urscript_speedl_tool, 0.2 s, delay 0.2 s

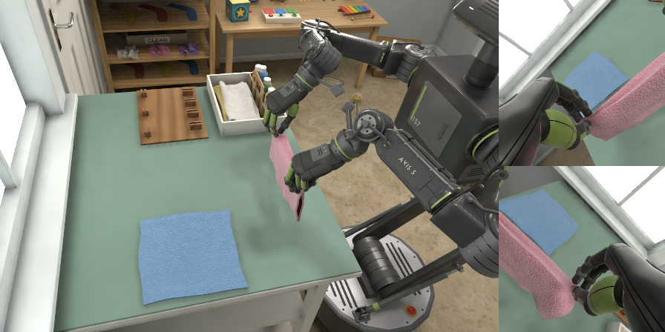R 128 657 812, -2 100 -1, -92 -2 -40, 0, tips 16 42 122, 23 59 125, 5 55 124, -10 43 56, -22 42 51. L 172 657 609, -2 100 0, 100 2 7, 2, tips 17 -42 122, 24 -59 125, 6 -59 125, -10 -43 56, -22 -42 51. Base. Camera 1682, 5 70 71, 100 -7 0

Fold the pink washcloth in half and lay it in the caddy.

speedl(in_tool([-0.003, -0.004, 0.000, 0.01, -0.01, 0.00]), a=5) # right
rq_move(255) # right
set_thumb([0.000, 0.000, 0.000]) # right
set_index([0.000, 0.000, 0.000]) # right
set_middle([0.000, 0.000, 0.000]) # right
set_ring([0.000, 0.000, 0.000]) # right
set_little([0.000, 0.000, 0.000]) # right
speedl(in_tool([0.003, 0.004, -0.002, 0.00, 0.00, 0.00]), a=5) # left
rq_move(255) # left
set_thumb([0.000, 0.000, 0.000]) # left
set_index([0.000, 0.000, 0.000]) # left
set_middle([0.000, 0.000, 0.000]) # left
set_ring([0.000, 0.000, 0.000]) # left
set_little([0.000, 0.000, 0.000]) # left
set_base([0.004, -0.267, 0.00])
